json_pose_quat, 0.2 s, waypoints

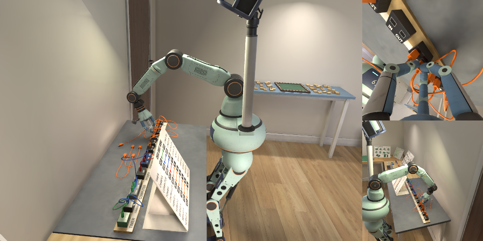R 469 -8 67, -48 9 -87, 33 -91 -27, 5, tips 0 -16 146, 2 1 143, -10 9 146. Base. Camera 184 1525 843, 6 -91 -41, -100 -9 4
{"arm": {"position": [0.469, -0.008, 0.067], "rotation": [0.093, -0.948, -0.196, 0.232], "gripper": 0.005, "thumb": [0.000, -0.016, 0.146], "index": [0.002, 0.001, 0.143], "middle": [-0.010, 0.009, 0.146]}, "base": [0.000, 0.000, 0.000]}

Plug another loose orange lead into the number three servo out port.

{"arm": {"position": [0.467, -0.008, 0.075], "rotation": [0.075, -0.957, -0.207, 0.189], "gripper": 0.025, "thumb": [0.000, -0.021, 0.147], "index": [0.019, 0.012, 0.147], "middle": [-0.018, 0.010, 0.147]}}
